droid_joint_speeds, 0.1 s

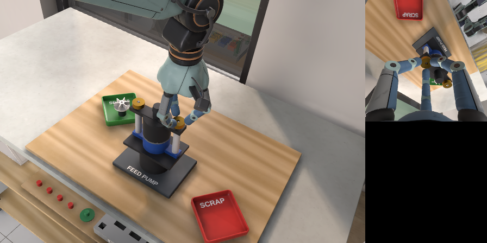R joints 27 15 90 6 65 -133, 438 -221 210, 0 0 -100, -24 97 0, 22, tips 0 -19 145, 15 9 145, -17 9 145. Torso joints 166. Camera -19 -392 689, 67 24 -71, 41 -91 9

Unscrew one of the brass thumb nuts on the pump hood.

[-0.01, 0.01, 0.00, 0.00, -0.01, 0.01, 0.75, 0.000, 0.000, 0.000, 0.000, 0.000, 0.000, 0.000, 0.000, 0.000, 0.000]
